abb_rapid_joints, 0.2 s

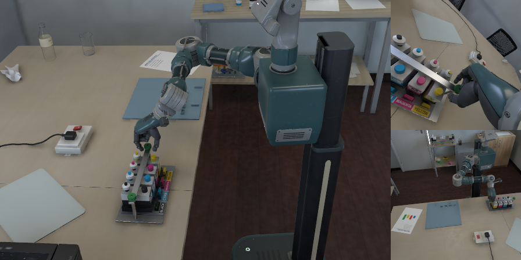R joints 83 42 -91 125 45 -90 92, 489 -62 860, 0 0 -100, 99 -13 0, 16, tips 15 25 124, 15 69 125, 6 43 73, -10 40 63, -21 39 59. Torso joints 601. Base. Camera 311 1151 1768, 1 -82 -57, -100 3 -5
MoveAbsJ [82.8,41.8,-91.0,125.2,45.1,-89.6,91.7], vmax, fine, tool0;
g_MoveTo 16.3;
Set_thumb [14.9,24.9,124.0];
Set_index [15.4,69.3,125.4];
Set_middle [6.4,43.2,73.0];
Set_ring [-10.0,40.1,63.2];
Set_little [-21.1,38.7,58.5];
Set_torso [601.0];
Set_base [0.0,0.0,0.0];

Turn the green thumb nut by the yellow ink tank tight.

MoveAbsJ [82.3,44.1,-90.9,128.2,44.6,-90.0,92.2], vmax, fine, tool0;
g_MoveTo 16.7;
Set_thumb [15.2,25.3,124.1];
Set_index [15.4,69.3,125.5];
Set_middle [6.4,43.2,74.6];
Set_ring [-10.0,40.1,65.2];
Set_little [-21.2,38.7,59.5];
